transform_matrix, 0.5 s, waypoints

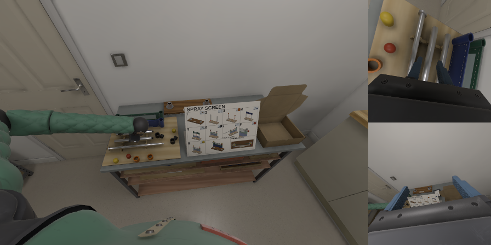R 538 -536 1616, 86 41 -31, 39 -91 -12, 110. L 591 416 892, 15 56 -82, 91 25 34, 36. Base. Head 8 48. Camera 138 10 1600, 66 9 -75, 14 -99 0
right matrix: 0.333 0.393 0.857 0.538 0.014 -0.911 0.412 -0.536 0.943 -0.125 -0.309 1.616; gripper: 0.110
left matrix: -0.390 0.909 0.148 0.591 0.791 0.248 0.559 0.416 0.471 0.335 -0.816 0.892; gripper: 0.036
base: 0.000 0.000 0.000
head: 0.141 0.837

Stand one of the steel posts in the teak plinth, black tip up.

right matrix: 0.334 0.393 0.857 0.538 0.016 -0.911 0.411 -0.536 0.943 -0.124 -0.310 1.616
left matrix: -0.384 0.909 0.162 0.607 0.794 0.236 0.560 0.437 0.470 0.344 -0.813 0.836
head: 0.138 0.837
